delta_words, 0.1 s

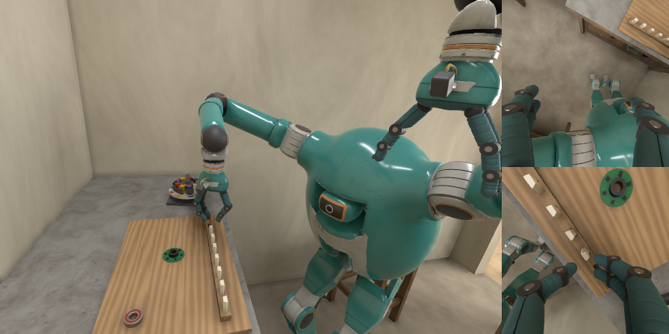R -84 398 647, 0 100 0, -96 0 28, 23, tips 0 -20 145, 12 20 147, -12 19 147. L 279 106 353, 0 100 0, -60 0 80, 126, tips 0 75 145, 12 -74 147, -12 -74 147. Base. Camera 1286, 3 34 94, 100 -8 0

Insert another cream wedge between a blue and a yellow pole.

R left 1 down 7 away 1 close 5t500502499i500497499m500497499 B500500500
